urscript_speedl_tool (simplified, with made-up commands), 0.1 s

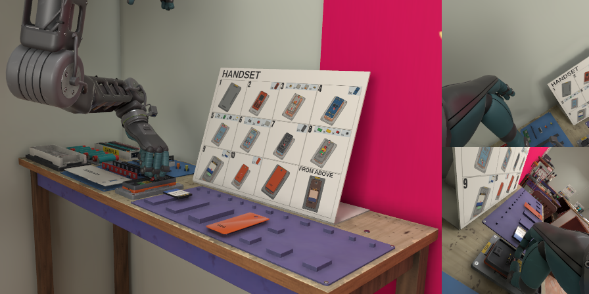R -157 275 1047, -3 100 -6, 69 -2 -73, 2, tips 18 34 107, 18 58 108, 7 44 67, -10 42 59. L -177 -149 1178, 0 100 0, -72 0 -69, 96, tips 15 12 123, 21 -106 124, 4 -106 125, -13 -107 122. Base. Camera 296, 0 18 98, 100 -2 0

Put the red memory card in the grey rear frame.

right: speedl(in_tool([0.000, 0.000, 0.000, 0.00, 0.00, 0.00]), a=5)
right: rq_move(255)
right: set_thumb([0.000, 0.000, 0.000])
right: set_index([0.000, 0.000, 0.000])
right: set_middle([0.000, 0.000, 0.000])
right: set_ring([0.000, 0.000, 0.000])
left: speedl(in_tool([0.000, 0.000, 0.000, 0.00, 0.00, 0.00]), a=5)
left: rq_move(0)
left: set_thumb([0.000, 0.000, 0.000])
left: set_index([0.000, 0.000, 0.000])
left: set_middle([0.000, 0.000, 0.000])
left: set_ring([0.000, 0.000, 0.000])
set_base([0.000, 0.000, 0.00])
